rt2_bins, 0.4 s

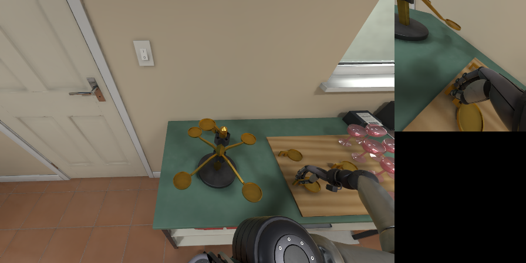R 103 -598 61, 15 30 -94, 89 -45 0, 2, tips 15 32 104, 20 47 105, 4 46 105, -11 43 102. Base. Head -37 46. Camera 113 -52 695, 56 -41 -72, -60 -80 0

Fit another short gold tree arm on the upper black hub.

0 181 146 185 125 127 154 255 128 128 128 128 128 128 128 128 128 128 128 128 128 128 128 128 128
